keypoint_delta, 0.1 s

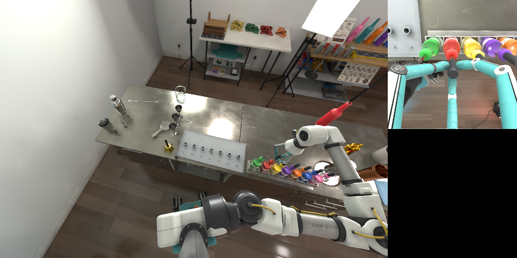R 500 857 295, 1 100 0, 71 0 -71, 12, tips 0 -12 199, 11 7 199, -10 6 199. Base. Camera 1145, -1 87 50, 100 1 0

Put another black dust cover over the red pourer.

R498513499510501493493501510t501508498i484491493m512494495
